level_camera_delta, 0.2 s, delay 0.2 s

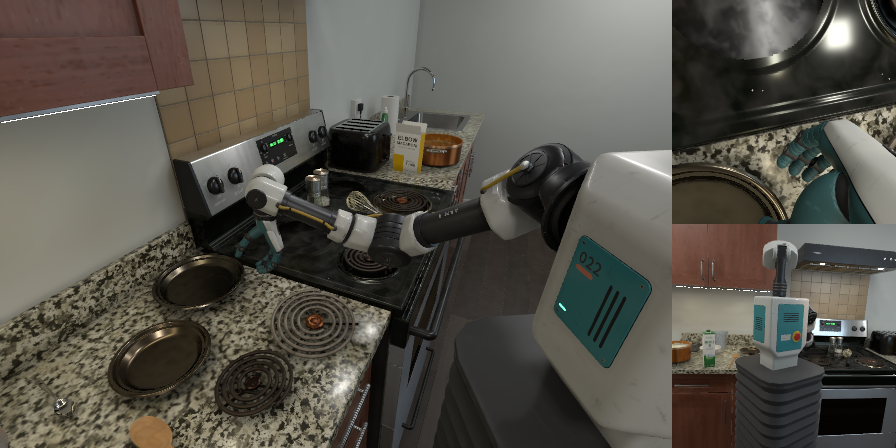R -227 513 731, -68 71 -19, 67 71 21, 50, tips 15 15 124, 21 79 126, 4 80 125, -12 80 122, -27 79 110. Base. Camera 1494, 0 49 87, 100 1 0

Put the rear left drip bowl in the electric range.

R494506505499503500476t500512500i500488500m500488500r500488500l500491500 B500500500
